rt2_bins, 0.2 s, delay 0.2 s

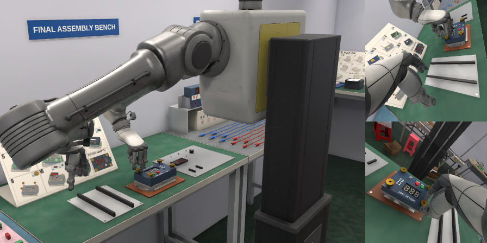R 455 71 875, 0 1 -100, -100 3 0, 9, tips 16 33 134, 17 68 135, 7 47 72, -11 45 63. L 462 314 914, 0 0 -100, -64 77 0, 84, tips 11 -1 133, 26 -101 135, 7 -101 135, -11 -43 71. Base. Camera -498 898 1418, 64 -72 -28, -75 -66 0

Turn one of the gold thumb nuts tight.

0 128 128 127 128 129 211 235 128 129 128 127 126 128 127 128 135 128 127 134 128 128 128 128 128 128 49 128 128 128 128 128 128 128 128 128 128 128 128 128 128 128
